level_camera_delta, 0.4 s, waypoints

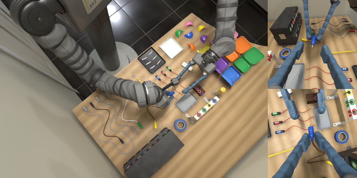R 153 826 134, 48 87 11, 57 -21 -79, 12. L 210 814 179, -67 39 -64, -59 24 77, 45. Camera 1747, -1 98 20, 100 1 0

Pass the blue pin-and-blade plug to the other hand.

R475519462488558508488 L518498505503500497500
